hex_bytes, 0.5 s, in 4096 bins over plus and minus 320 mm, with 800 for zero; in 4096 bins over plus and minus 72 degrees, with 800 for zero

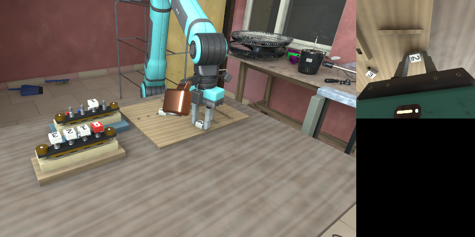R 89 378 696, 0 100 0, 74 0 -68, 36. Camera 402, 2 47 88, 100 -5 0

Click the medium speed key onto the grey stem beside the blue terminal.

7BC7C8775800800800FFC
